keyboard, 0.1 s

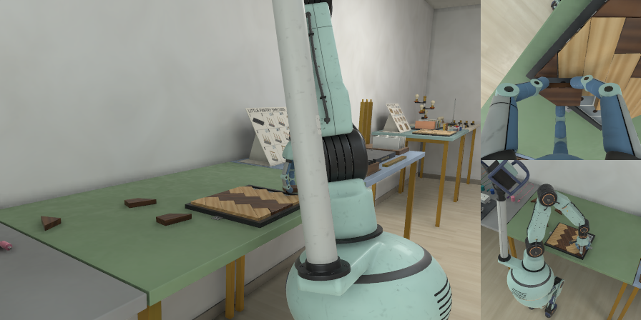R 181 287 1178, 0 100 4, -93 -2 37, 47, tips 0 -30 146, 25 12 145, -33 18 147. Base. Camera 1130, 0 17 99, 100 -2 0

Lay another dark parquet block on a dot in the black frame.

> f1 x15
